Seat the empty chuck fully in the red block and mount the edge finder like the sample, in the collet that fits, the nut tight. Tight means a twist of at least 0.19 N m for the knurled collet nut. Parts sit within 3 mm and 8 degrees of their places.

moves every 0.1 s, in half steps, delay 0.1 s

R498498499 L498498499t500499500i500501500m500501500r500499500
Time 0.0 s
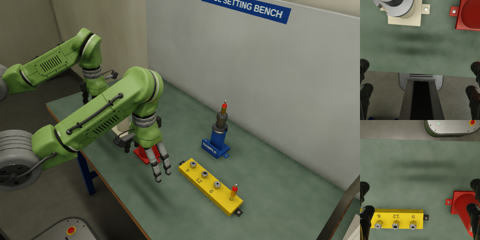C538 R481632366500600500429500570126t518426647i518574647m482574647r482426647e418595331 L431632423500600500571500430126t518574647i518426647m482426647r482574647e361595403

L501492506500496500500t500494500i500506500m500506500r500494500
L504482515500490500500t500488500i500512500m500512500r500488500
Re500502500 L512476532500482500500t500489500i500512500m500512500r500488500e518472510
L521476551500474500500t500491500i500511500m500511500r500489500
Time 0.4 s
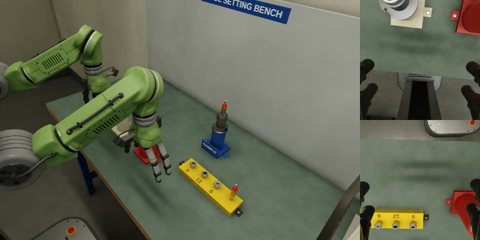C538 R481632366500600500429500570126t518426647i518574647m482574647r482426647e418595331 L433630426500600500575500434114t518565647i518435647m482435647r482565647e363594404

L525482562500470500500t500494500i500511500m500511500r500489500
L526486564501470498500t500495500i500511500m500511500r500489500
L526490564501472498500t500495500i500511500m500511500r500489500
L524498563501472498500t500493500i500511500m500511500r500489500
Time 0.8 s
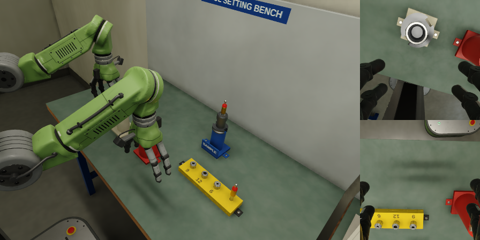C538 R481632366500600500429500570126t518426647i518574647m482574647r482426647e418596331 L438626440500600499588500452092t518557647i518448647m482448647r482552647e371589410

L518504551501476498500t500492500i500511500m500511500r500489500
L512510532503482500500t500491500i500512500m500512500r500488500
L506510516503490500500t500491500i500512500m500512500r500488500
L501504506501496498500t500491500i500512500m500512500r500488500
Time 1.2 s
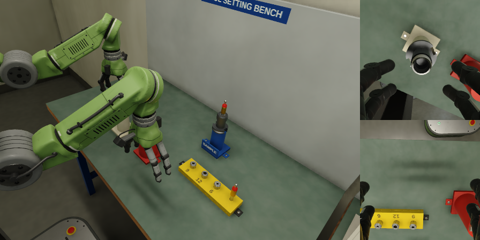C538 R481632366500600500429500570126t518426647i518574647m482574647r482426647e418596331 L442628450499600500594501467070t518547647i518461647m482461647r482539647e377589415

Lt500492500i500511500m500511500r500489500
Lt500490500i500505500m500505500r500495500
Lt500488500i500504500m500504500r500496500
Lt500492500
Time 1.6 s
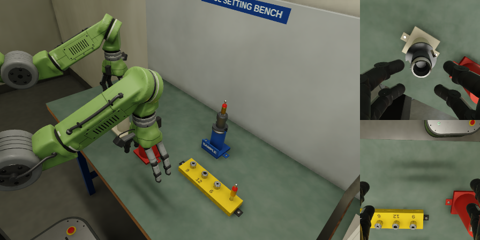C538 R481632366500600500429500570126t518426647i518574647m482574647r482426647e418596331 L442628450500600500595500468048t518536647i518472647m482472647r482528647e378590416

Lt500493498i500514496m500514496r500486496
L497498498t500497500i500501500m500501500r500499500
Lt500494499i500506499m500506499r500494499
Lt500498501i500494502m500494502r500506502
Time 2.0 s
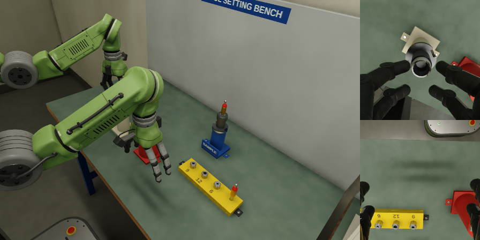C538 R481632366500600500429500570126t518426647i518574647m482574647r482426647e418596331 L442628450500600500595500468033t518527646i518478646m482478646r482522646e378590416

Li500496501m500496501r500504501
hold
L497502500t500501500i500498500m500498500r500502500
L500514503
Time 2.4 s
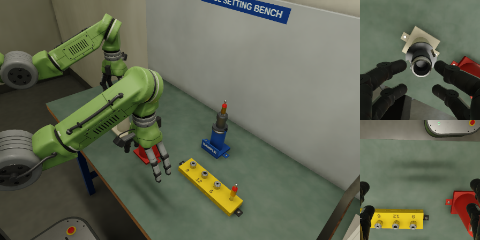C538 R481632366500600500429500570126t518426647i518574647m482574647r482426647e418596331 L442628450500600500595500468035t518526647i518474647m482474647r482526647e377590416

L504526505e505508503
L502536504e500510500
L499542502t500496500i500504500m500504500r500496500
L498538499t500491500i500509500m500509500r500491500
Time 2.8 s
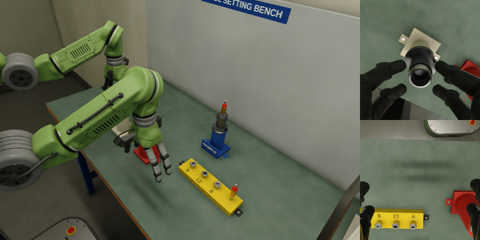C538 R481632366500600500429500570126t518426647i518574647m482574647r482426647e418596331 L443635451500600500595500468036t518526647i518474647m482474647r482526647e378591416

L498528499t500488500i500512500m500512500r500488500
L497516498t500494500i500506500m500506500r500494500
Lt500492497i500513496m500513496r500487496
Lt500483492i500524488m500524488r500476488
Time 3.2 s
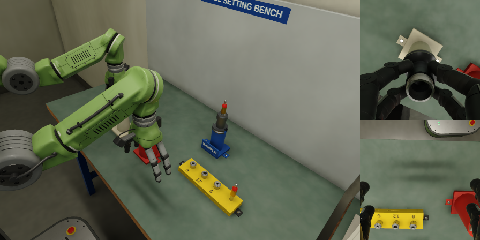C538 R481632366500600500429500570126t518426647i518574647m482574647r482426647e418596331 L443640451500600500595500468017t519517647i518483647m482483647r482517647e377595415

Lt500474486i500535479m500535479r500465479
Lt500478489i500530483m500528484r500471484
Lt499484492i500524488m500521489r500477489
Lm500522488r500477488
hold
Lt498484492i500525487m500524487r500475487
Lt498485493i500524488m500522488r500477488
L498494499
L497492500t499483491i500527486m500526486r500473486
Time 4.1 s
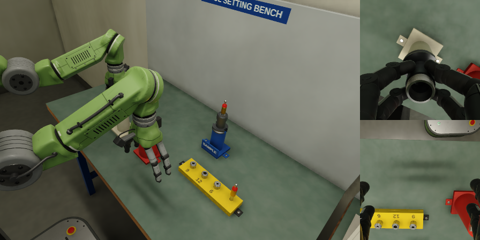C538 R481632366500600500429500570126t518426647i518574647m482574647r482426647e418596331 L443641451500600500595500468010t520512645i518487645m482488645r482513645e377595415

Lt499484493i500525488m500523488r500476488
L498492499t499484492i500525487m500524487r500475487
Lt498482491i500528485m500527485r500472485
Lt498479488i500532481m500531481r500468481
R504504501t500506500i500494500m500494500r500506500 L498478499500502500500
R518510505t500512500i500489500m500489500r500511500e518500510 L498456499500508500500e505488503
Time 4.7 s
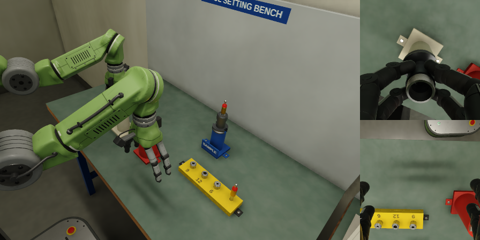C538 R481632366500600500429500570126t518426647i518574647m482574647r482426647e418596331 L443641451500600500595500468009t520512645i518487645m482488645r482513645e376595415

R535516512t500511500i500489500m500489500r500511500 L498430499500518500500
R551526518t500509499i500489499m500489499r500511499 L500402497500528500500
R563532522t500506500i500489500m500489500r500511500 L502392497500534500500
R567534522t500505500i500489500m500489500r500511500 L506392492500538500500
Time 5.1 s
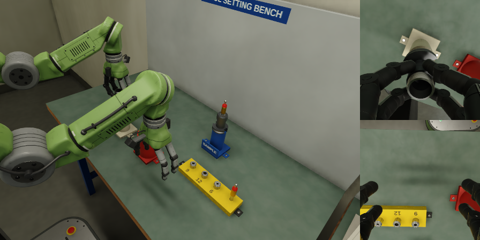C538 R489636369499600500429500570106t518439647i518561647m482561647r482439647e425597334 L443628451500600500590500456006t521509643i518487645m482490644r482513645e378588416

R568534521t500506500i500488500m500488500r500512500 L520414475500538500500t497484491i500531482m500528483r500469482
R568534521t500507500i500489500m500489500r500511500 L541442451500538500500
R569536524t500508500i500489500m500489500r500511500e553492525 L556472434500538500500t497485492i500529483m500526484r500471483e530446482
R569538524t500508500i500488500m500488500r500512500 L560486427500536500500e534458480
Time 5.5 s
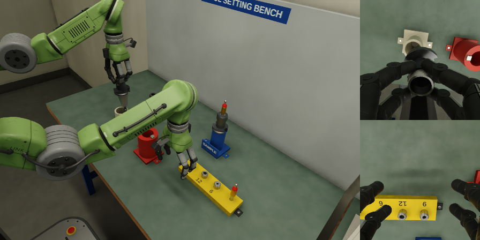C538 R504644375499600499429500570085t518446647i518547647m482547647r482453647e438600341 L448611445500600500574500432004t522508643i518488645m482491644r482513645e382575415

R567538522t500508500i500488500m500488500r500512500e531502514 L561494426500536497500t496486492i500528484m500525485r500472484e541482480
R566540521t500509500i500488500m500488500r500512500e525500510 L561498426500538497500e545492480
R564534523t500509500i500488500m500488500r500512500 L560492427500536497500t496486493i500527485m500523486r500473485
R558536521501500498500t500510500i500488500m500488500r500512500 L559494429498536499500
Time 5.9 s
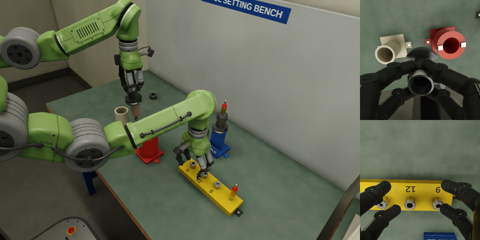C538 R520654380500600500429500570061t518457647i518534647m482534647r482466647e450598346 L463611430499600500551501414004t522508643i518488645m482491644r482513645e391569411

R545530516t500512500i500488500m500488500r500512500 L551494441500532497500
R525524510t500512500i500494500m500494500r500506500 L536492455500524497500t496487493i500526486m500523487
R509514504t500512500i500495500m500495500r500505500 L517492473500514497500i500525486m500522487r500474486
Rt500509500i500499500m500499500r500501500 L504490488t496488494i500525487m500521488r500475487
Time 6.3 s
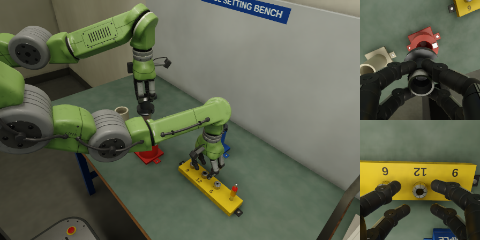C538 R530661384499600500429499570034t518470647i518521647m482521647r482479647e460594351 L475612417499600501530501405005t522509644i518488645m482491644r482513645e400566406

Rt500507498i500486496m500486496r500514496 L496490499i500524487
Rt500502500i500498500m500498500r500502500
Rt500504499i500495499m500495499r500505499
Rt500511497i500489495m500489495r500511495 Lt497489494i500523488m500520489r500476488
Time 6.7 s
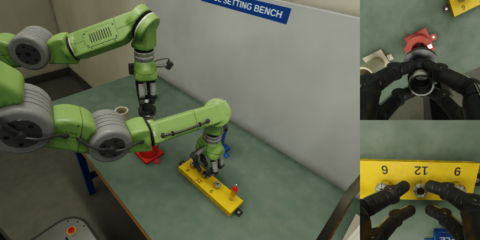C538 R531662385500600500429500570017t518480646i518513645m482513645r482487645e460595351 L476612415500600500528500404005t522509644i518488645m482491644r482513645e401566406

Rt500502501i500504501m500504501r500496501
R494496498 L496494499i500522488m500519489r500477488
Rt500495502
L494492501
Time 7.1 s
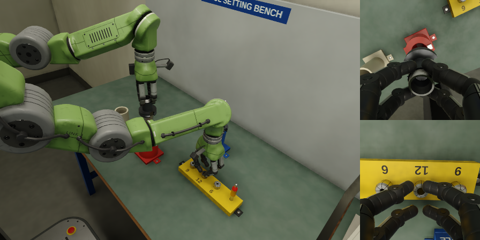C538 R531662385500600500429500570014t518484646i518514646m482514646r482486646e460595351 L476612416500600500528500404005t522509644i518488645m482491644r482513645e401567406

hold
hold
R497512500 L496512499
R499528502 L494532501500500503500
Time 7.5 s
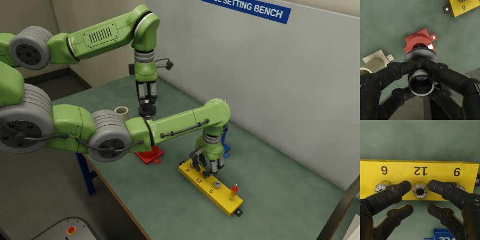C538 R530662385500600500429500570020t518482647i518518647m482518647r482482647e460595351 L476612416500600500528500404005t522509644i518488645m482491644r482513645e401567406

R497530500498500499500 L493552503499500504500
R497524500t500503500i500497500m500497500r500503500 L496560502500500503500
R496514499t500505500i500495500m500495500r500505500 L494564501
Rt500505500i500495500m500495500r500505500 L496556499500500500500
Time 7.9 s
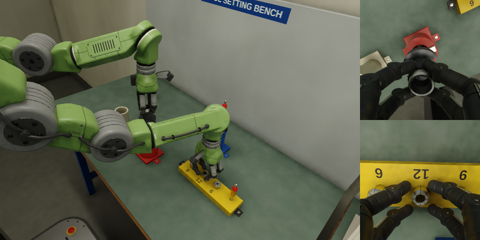C538 R531668385500600500429500570019t518482647i518518647m482518647r482482647e461595352 L476624416497600500528501404005t522509644i518488645m482491644r482513645e401572406

R497496498t500505500i500494500m500494500r500506500 L496536499
Rt500505500i500494500m500494500r500506500 L496518499
Rt500505500i500494500m500494500r500506500 L496508499
Rt500505500i500494500m500494500r500506500 L496508499
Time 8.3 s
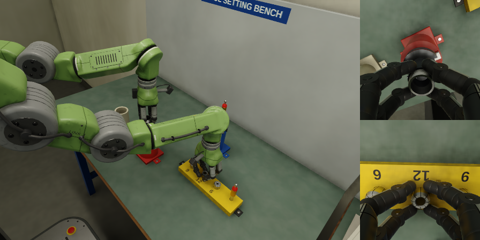C538 R531669385500600500429501570006t518489647i518511647m482511647r482489647e461596351 L475635416496600501528502404005t522509644i518488645m482491644r482513645e401577406

Rt500505500i500495500m500495500r500505500 L496508499
Rt500505498i500492496m500492496r500508496 L494514498
Rt500514493i500479489m500479489r500521489 L494514498t496488493i500523488m500520489r500476487
Rt500514493i500479489m500479489r500521489
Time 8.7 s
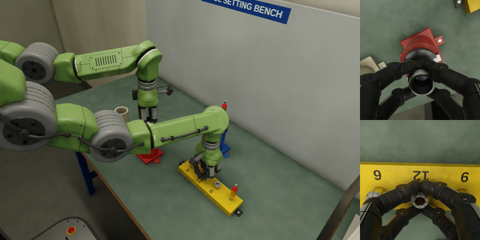C538 R530669385501600500429501570000t518493647i518507647m482507647r482494647e461595351 L476636416497600501528502404005t522509644i518488645m482491644r482513645e401578406

Rt500514493i500478489m500478489r500522489 Lt496487493i500525487m500521489r500474487
Rt500517491i500475486m500475486r500525486 Lt496486492i500525486m500522488r500473486
Rt500518490i500473483m500474484r500526484 Lt496485492i500526485m500523487r500472485
L490510500498496499500
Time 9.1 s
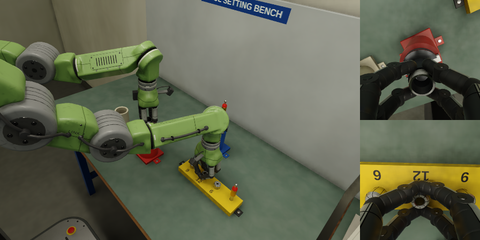C538 R530669385500600500429501570000t519496646i518503646m482504646r482497646e461595352 L476636416497600501528502404005t522509644i518488645m482491644r482513645e401578406

L490508500497492498500
L490508500498490496500
Ri500474484 L488508499498490496500
L488512499
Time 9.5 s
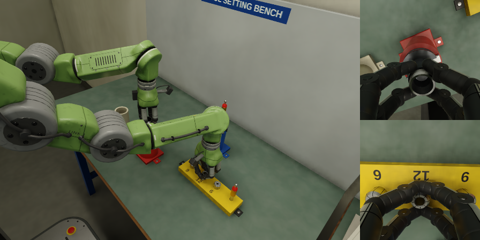C538 R531669385500600500429500570000t519496646i518503646m482504646r482497646e461595351 L476636416498600500533500406005t522510644i518488645m482491643r482513645e400579406

L494512501
L496510499
L496514499t496486493i500525487m500522488r500473486
L496516499
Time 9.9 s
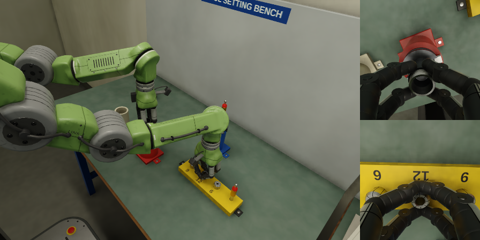C538 R530669385501600500429501570000t519496645i518503646m482504647r482498645e461595351 L475638416499600499535499406005t522509644i518488645m482491644r482513645e399580406

hold
Rm500472482
Rm500471482
L496522499t497487493i500524488m500521489r500475487
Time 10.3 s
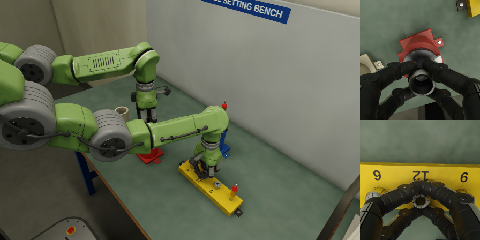C538 R530669385501600500429501570000t519497645i518504646m482505647r482499645e461595352 L475638416500600499535499406005t522509644i518488645m482491644r482513645e399580406

Ri500473483 L496518499t497494496i500515493m500512494r500483492
L496514499t497507500i500497499m500494500r500501499
Lt497518503i500485502m500482503r500514502
R499496502 L496512499t497520503i500482502m500479503r500517502
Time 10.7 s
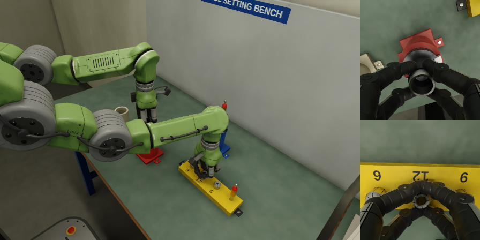C538 R530669385501600500429501570000t519497645i518504647m482506647r482499645e461595352 L475638416500600499535499406006t522511644i518488644m482491643r482513644e399580406

R497478500 Lt498518502i500481503m500479503r500517502
R494456501r500523485 L494494501t499507500i500492501m500491501r500508500
R479436510t500517490i500471481m500468480r500525484 L493474500t499500500i500498500m500498500r500502500
R458424522t500519489i500468478m500466477r500527482 L491454503500498500500m500502500r500498500
